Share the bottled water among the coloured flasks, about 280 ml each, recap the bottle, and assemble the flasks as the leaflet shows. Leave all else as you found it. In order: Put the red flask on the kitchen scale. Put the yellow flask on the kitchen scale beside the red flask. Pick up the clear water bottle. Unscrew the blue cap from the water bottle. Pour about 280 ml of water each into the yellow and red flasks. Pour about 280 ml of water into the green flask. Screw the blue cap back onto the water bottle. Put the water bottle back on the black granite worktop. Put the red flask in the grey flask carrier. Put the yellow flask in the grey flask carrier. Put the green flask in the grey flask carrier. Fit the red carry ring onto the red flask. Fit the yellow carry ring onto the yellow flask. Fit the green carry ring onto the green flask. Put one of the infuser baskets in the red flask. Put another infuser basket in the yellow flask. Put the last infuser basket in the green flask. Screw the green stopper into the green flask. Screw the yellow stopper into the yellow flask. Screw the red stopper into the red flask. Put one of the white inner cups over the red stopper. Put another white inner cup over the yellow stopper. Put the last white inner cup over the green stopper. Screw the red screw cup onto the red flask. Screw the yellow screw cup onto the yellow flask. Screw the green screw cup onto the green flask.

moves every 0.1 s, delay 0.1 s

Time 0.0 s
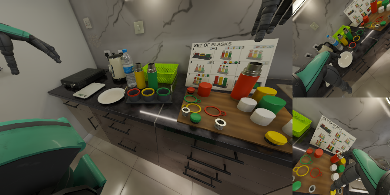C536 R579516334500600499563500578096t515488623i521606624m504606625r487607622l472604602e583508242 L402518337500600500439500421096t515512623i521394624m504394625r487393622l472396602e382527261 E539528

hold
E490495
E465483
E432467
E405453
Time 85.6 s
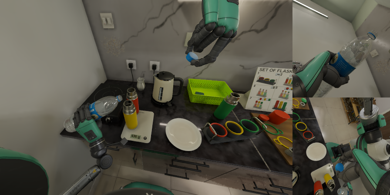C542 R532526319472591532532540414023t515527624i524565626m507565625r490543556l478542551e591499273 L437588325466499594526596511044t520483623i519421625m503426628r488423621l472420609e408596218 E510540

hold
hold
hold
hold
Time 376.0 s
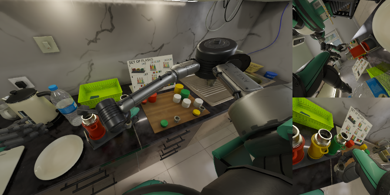C542 R475595315500600500511500599024t516528624i523566625m506567625r490541557l478542551e545526325 L396583301537521590407500538096t515512623i522395624m504394625r487393621l472395602e379548192 E477540

R453469501500490501500
R453470504500490501500
R452471507500489501500e473487491
R452474508500489501500e471488489
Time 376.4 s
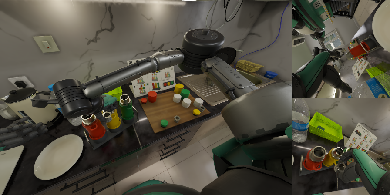C542 R454582315500600500496500600024t516528624i523566625m506567625r490542556l478542551e532521322 L396582301537521591407500538096t515512623i522395624m504394625r487393621l472395602e379548192 E477540

R454479508500490501500
R466491506500493501500
R481504504501496501500
R493507502501498501500
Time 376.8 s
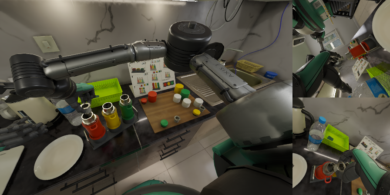C542 R438576318500600500483500599024t516528624i523566625m506567625r490542556l478542551e523520318 L396583301537521591407500538096t515512623i522395624m504394625r487393621l472395602e379548192 E477540

hold
Rt499508498r500501499
hold
hold
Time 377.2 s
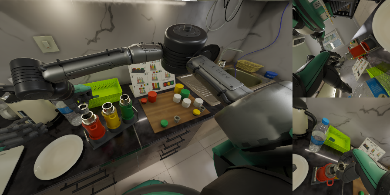C542 R436577318500600501482499598024t515528624i523566625m506567625r490542556l478542551e523521318 L396582301537521590407500538096t515512623i522395624m504394625r487393621l472395602e378548192 E477540

hold
R500500500
hold
hold
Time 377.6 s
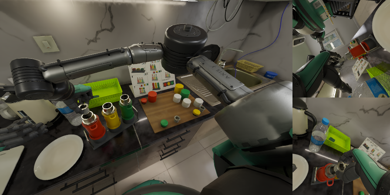C542 R436577318499600501482499598024t515528624i523566625m506567625r490543556l478542551e523521318 L396582301537521590407500538096t515512623i522395624m504394625r487393621l472395602e379548192 E477540

hold
hold
hold
hold
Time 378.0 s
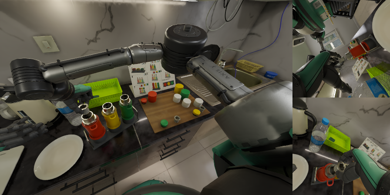C542 R436577318499600501482499598024t515528624i523566625m506567625r490543556l478542551e523521318 L396582301537521590407500538096t515512623i522395624m504394625r487393621l472395602e379548192 E477540

hold
hold
hold
hold
